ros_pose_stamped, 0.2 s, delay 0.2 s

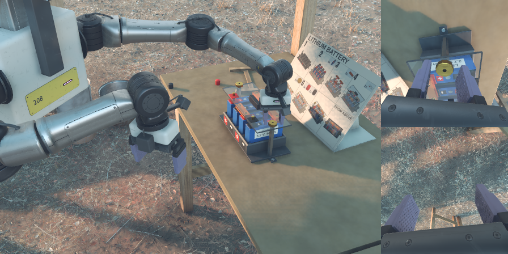R 597 -154 1218, 5 6 -100, 100 6 5, 94. L 656 401 1012, 1 0 -100, -86 -51 -1, 43. Base. Camera 1062 -749 1843, -44 68 -58, 85 52 -3
right_pose: {position: {x: 0.5969, y: -0.1545, z: 1.2181}, orientation: {x: -0.685, y: -0.728, z: -0.038, w: 0.002}}
right_gripper: {position: 0.0940}
left_pose: {position: {x: 0.6558, y: 0.4013, z: 1.0118}, orientation: {x: -0.868, y: 0.497, z: -0.003, w: 0.004}}
left_gripper: {position: 0.0426}
base: {forward: 0.0000, left: 0.0000, turn_left: 0.000}

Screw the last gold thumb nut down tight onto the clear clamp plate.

right_pose: {position: {x: 0.5971, y: -0.1545, z: 1.2182}, orientation: {x: -0.685, y: -0.728, z: -0.038, w: 0.002}}
left_pose: {position: {x: 0.6558, y: 0.4012, z: 0.9972}, orientation: {x: -0.868, y: 0.497, z: -0.003, w: 0.004}}
base: {forward: -0.0002, left: 0.0001, turn_left: 0.000}
